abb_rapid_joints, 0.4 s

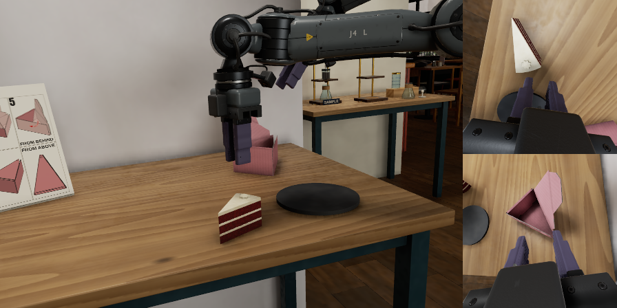R joints 60 -8 -63 30 -59 -3 28, 578 147 220, 2 64 -77, 99 -14 -9, 39. L joints -3 1 38 98 23 -96 26, 307 514 127, 0 0 -100, 100 -5 0, 23. Torso joints 626. Base. Camera -267 912 306, 81 -54 -24, -57 -82 -6
T_ROB_R: MoveAbsJ [60.2,-7.7,-62.6,29.6,-58.6,-3.0,27.7], vmax, fine, tool0;
T_ROB_R: g_MoveTo 39.0;
T_ROB_L: MoveAbsJ [-3.2,0.9,38.0,97.8,23.4,-96.2,25.9], vmax, fine, tool0;
T_ROB_L: g_MoveTo 22.7;
Set_torso [626.3];
Set_base [0.0,0.0,0.0];

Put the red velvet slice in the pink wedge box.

T_ROB_L: MoveAbsJ [-2.4,0.8,42.8,96.1,28.5,-95.5,31.2], vmax, fine, tool0;
T_ROB_L: g_MoveTo 45.5;
Set_base [-0.1,0.0,0.0];
